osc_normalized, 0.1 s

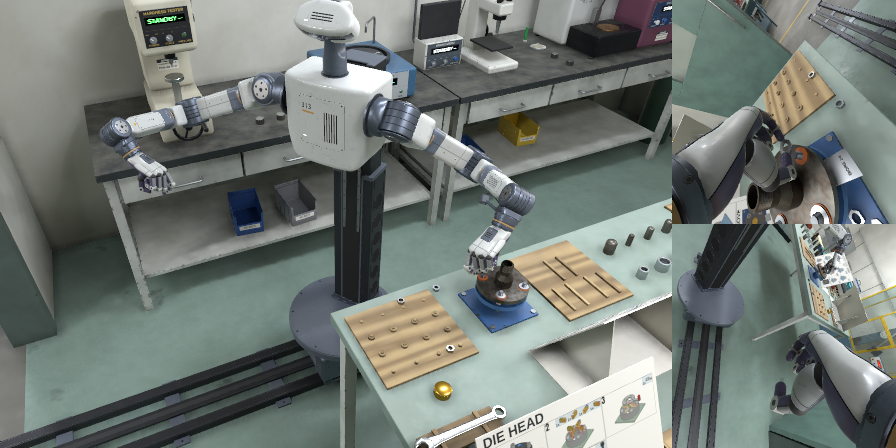R 440 -421 968, 24 9 -97, -36 93 0, 22, tips 16 21 107, 17 72 108, 7 44 74, -10 40 66, -22 39 60. L 205 561 915, 13 20 -97, -87 50 -1, 10, tips 17 -29 107, 18 -64 108, 7 -45 63, -10 -43 56, -22 -42 51. Base. Camera 1307 775 1906, -67 -41 -61, -52 85 -1

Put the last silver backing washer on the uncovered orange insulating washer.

[0.000, 0.000, 0.000, 0.000, 0.000, 0.000, 0.54, 0.000, 0.000, 0.000, 0.000, 0.000, 0.000, 0.000, 0.000, 0.000, 0.000, 0.000, 0.000, 0.000, 0.000, 0.000, -0.010, 0.007, -0.004, 0.000, 0.000, 0.000, 1.00, 0.000, 0.000, 0.000, 0.000, 0.000, 0.000, 0.000, 0.000, 0.000, 0.000, 0.000, 0.000, 0.000, 0.000, 0.000, 0.000, 0.000, 0.000]
